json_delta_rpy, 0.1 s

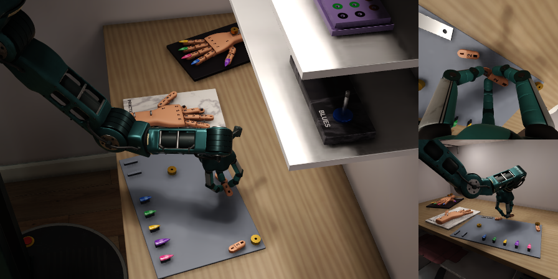R 567 -134 57, 18 -2 -98, 19 -98 5, 19, tips 0 -18 152, 15 9 152, -15 9 152. Base. Camera 336 -1238 1389, 12 69 -72, 99 -16 0

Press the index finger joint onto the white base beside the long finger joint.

{"arm": {"position": {"x": -0.6, "y": 6.3, "z": 2.3}, "rotation": {"roll": -2.6, "pitch": -4.6, "yaw": 4.6}, "grip": 0.03}}
